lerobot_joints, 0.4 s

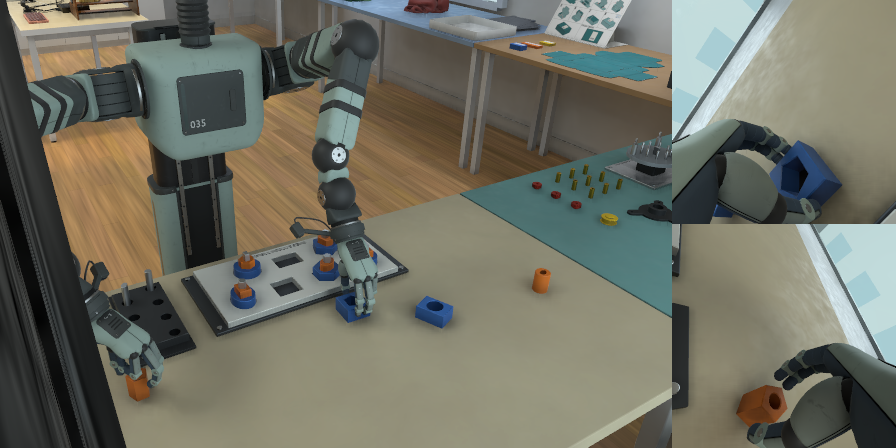R joints 105 52 50 77 25 -22 -93, 586 -312 43, 0 1 -100, 75 66 0, 46, tips 12 10 105, 20 68 106, 5 68 105, -9 33 55. L joints 117 3 29 96 28 15 -2, 572 88 26, 0 0 -100, -100 4 0, 44, tips 13 -10 105, 20 -67 106, 6 -67 106, -8 -34 55. Torso joints 716. Base. Camera 1344 -406 698, -75 44 -49, 50 87 1
{"right_j1.pos": 104.8, "right_j2.pos": 51.7, "right_j3.pos": 50.0, "right_j4.pos": 77.1, "right_j5.pos": 25.3, "right_j6.pos": -21.6, "right_j7.pos": -92.7, "right_grip.pos": 57, "right_thumb_x.pos": 12.3, "right_thumb_y.pos": 9.9, "right_thumb_z.pos": 104.5, "right_index_x.pos": 19.6, "right_index_y.pos": 68.2, "right_index_z.pos": 105.5, "right_middle_x.pos": 5.2, "right_middle_y.pos": 68.4, "right_middle_z.pos": 105.3, "right_ring_x.pos": -8.5, "right_ring_y.pos": 33.5, "right_ring_z.pos": 55.5, "left_j1.pos": 116.8, "left_j2.pos": 3.3, "left_j3.pos": 29.2, "left_j4.pos": 95.7, "left_j5.pos": 28.0, "left_j6.pos": 15.4, "left_j7.pos": -2.5, "left_grip.pos": 55, "left_thumb_x.pos": 12.6, "left_thumb_y.pos": -9.8, "left_thumb_z.pos": 104.9, "left_index_x.pos": 20.2, "left_index_y.pos": -66.8, "left_index_z.pos": 105.9, "left_middle_x.pos": 5.5, "left_middle_y.pos": -66.7, "left_middle_z.pos": 106.2, "left_ring_x.pos": -8.1, "left_ring_y.pos": -34.3, "left_ring_z.pos": 55.1, "t1.pos": 716.3, "forward.pos": 0.0, "left.pos": 0.0, "turn_left.pos": 0.0}

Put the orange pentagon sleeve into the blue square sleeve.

{"right_j1.pos": 104.5, "right_j2.pos": 51.6, "right_j3.pos": 50.0, "right_j4.pos": 77.0, "right_j5.pos": 25.0, "right_j6.pos": -21.4, "right_j7.pos": -92.7, "right_grip.pos": 57, "right_thumb_x.pos": 12.4, "right_thumb_y.pos": 9.7, "right_thumb_z.pos": 104.5, "right_index_x.pos": 19.6, "right_index_y.pos": 68.3, "right_index_z.pos": 105.5, "right_middle_x.pos": 5.1, "right_middle_y.pos": 68.5, "right_middle_z.pos": 105.3, "right_ring_x.pos": -8.5, "right_ring_y.pos": 33.6, "right_ring_z.pos": 55.5, "left_j1.pos": 119.5, "left_j2.pos": 4.0, "left_j3.pos": 29.5, "left_j4.pos": 97.0, "left_j5.pos": 27.8, "left_j6.pos": 13.8, "left_j7.pos": -3.4, "left_grip.pos": 34, "left_thumb_x.pos": 15.6, "left_thumb_y.pos": -47.3, "left_thumb_z.pos": 92.9, "left_index_x.pos": 18.1, "left_index_y.pos": -49.7, "left_index_z.pos": 101.9, "left_middle_x.pos": 4.3, "left_middle_y.pos": -48.4, "left_middle_z.pos": 99.6, "left_ring_x.pos": -8.1, "left_ring_y.pos": -34.3, "left_ring_z.pos": 53.1, "t1.pos": 716.3, "forward.pos": 0.0, "left.pos": 0.0, "turn_left.pos": 0.0}
